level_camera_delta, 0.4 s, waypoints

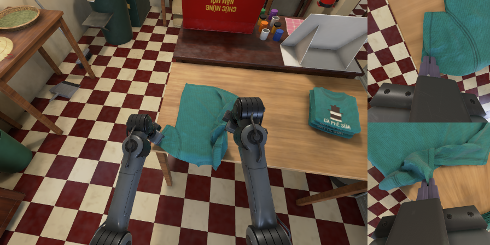R 185 607 359, 0 96 28, 44 -25 86, 4. L -116 708 353, 16 97 21, 80 0 -60, 2. Base. Head 8 58. Camera 1506, 0 85 53, 100 0 0

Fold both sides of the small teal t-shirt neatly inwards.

R539501471497502496503 L500500500500500500498 E499500
